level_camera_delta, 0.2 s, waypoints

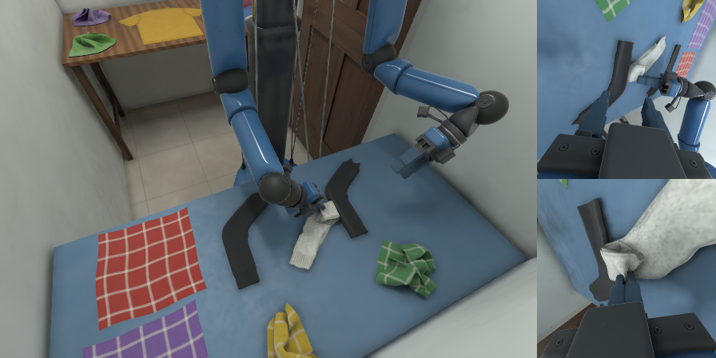R 165 664 408, 62 74 25, -69 67 -27, 4. L 365 531 442, -63 74 -23, -70 -67 -25, 51. Base. Camera 1444, 2 79 61, 100 -2 0

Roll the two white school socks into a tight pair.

R497481502497508510498 L500500500500500500500 B500500500
